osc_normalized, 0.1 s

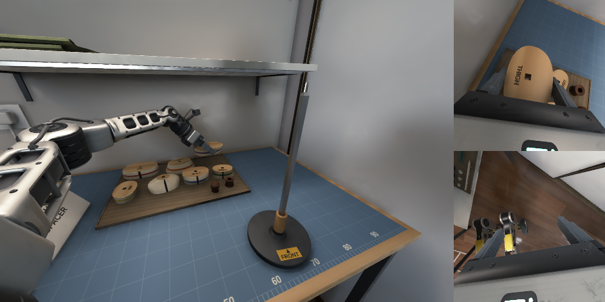R 288 -337 860, 0 0 -100, 0 -100 0, 110. L 621 401 851, 58 -39 -71, -55 -83 0, 84. Base. Head 28 24. Camera 122 43 1105, 81 43 -41, 47 -88 0

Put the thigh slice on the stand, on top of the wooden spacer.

[0.000, 0.000, 0.000, 0.000, 0.000, 0.000, -1.00, -0.100, -0.036, 0.000, 0.012, 0.014, 0.120, -0.35, 0.000, 0.000, 0.000, 0.000, 0.000]
